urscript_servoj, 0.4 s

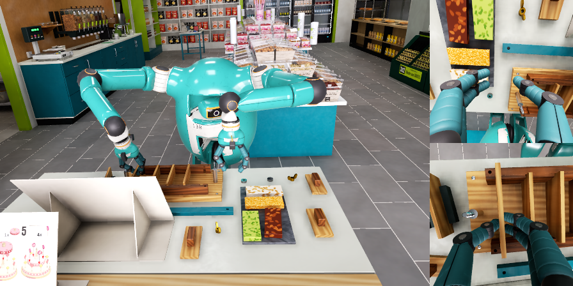R joints 100 66 -100 100 115 -78 -53, 403 -239 97, -34 2 -94, -15 99 7, 1, tips 0 -9 144, 12 9 146, -12 9 146. L joints 91 61 -70 108 -86 89 -13, 450 163 163, 0 0 -100, 17 -98 0, 40, tips 0 29 145, 12 -28 146, -12 -28 146. Torso joints 468. Base. Camera 1425 349 696, -89 -22 -40, -22 97 -5
servoj([1.7540, 1.1545, -1.7466, 1.7421, 2.0002, -1.3674, -0.9274]) # right
rq_move(252) # right
set_thumb([0.000, -0.009, 0.144]) # right
set_index([0.012, 0.009, 0.146]) # right
set_middle([-0.012, 0.009, 0.146]) # right
servoj([1.5892, 1.0571, -1.2151, 1.8763, -1.5095, 1.5601, -0.2325]) # left
rq_move(175) # left
set_thumb([0.000, 0.029, 0.145]) # left
set_index([0.012, -0.028, 0.146]) # left
set_middle([-0.012, -0.028, 0.146]) # left
set_torso([0.468])
set_base([0.000, 0.000, 0.0000])

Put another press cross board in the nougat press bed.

servoj([1.7329, 1.1428, -1.7490, 1.7326, 1.9855, -1.3510, -0.9297]) # right
rq_move(255) # right
set_thumb([0.000, 0.020, 0.126]) # right
set_index([0.012, -0.016, 0.132]) # right
set_middle([-0.012, -0.015, 0.133]) # right
set_index([0.012, -0.027, 0.147]) # left
set_base([0.000, 0.000, -0.0002])
